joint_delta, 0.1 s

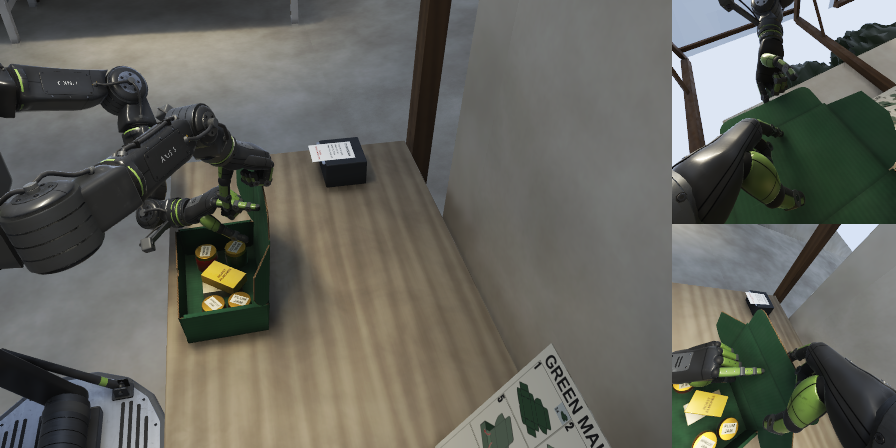R joints 112 26 -109 92 90 -49 34, 548 -26 294, -1 -1 -100, 81 58 -1, 57, tips 14 0 124, 20 106 124, 5 40 64, -9 37 59, -21 38 55. L joints 71 30 -122 99 -60 -77 135, 544 32 167, 86 -38 -35, -32 14 -94, 57, tips 14 0 124, 21 -105 124, 5 -40 64, -9 -38 59, -21 -38 55. Torso joints 447. Base. Camera 529 -906 989, 16 73 -67, 98 -20 1

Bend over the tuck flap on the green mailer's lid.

R526530467592402546625501t500500500i501500499m500500500r500500500l500500501 L501501500503502500497499t500500500i501499500m500501501r500500500l500500500 T499 B500500500
